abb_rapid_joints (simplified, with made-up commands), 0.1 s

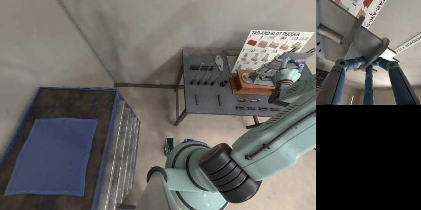R joints 51 48 102 -27 -75 14, 512 -496 1041, 91 -41 8, -5 7 100, 8, tips 0 -14 146, 8 8 144, -9 7 144. Torso joints 276. Base. Camera 29 213 1500, 37 2 -93, 5 -100 0
MoveAbsJ [51.0,47.7,102.4,-26.8,-74.9,14.0], v10, fine, tool0;
g_MoveTo 8.4;
Set_thumb [0.0,-13.8,145.5];
Set_index [8.0,8.1,143.9];
Set_middle [-8.9,7.2,144.4];
Set_torso [276.3];
Set_base [0.0,0.0,0.0];

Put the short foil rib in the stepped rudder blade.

MoveAbsJ [51.2,47.4,103.4,-27.0,-75.6,13.8], v40, fine, tool0;
Set_thumb [0.0,-13.6,145.5];
Set_index [8.8,8.0,143.3];
Set_middle [-8.3,6.7,144.1];
Set_base [0.0,-0.1,0.0];
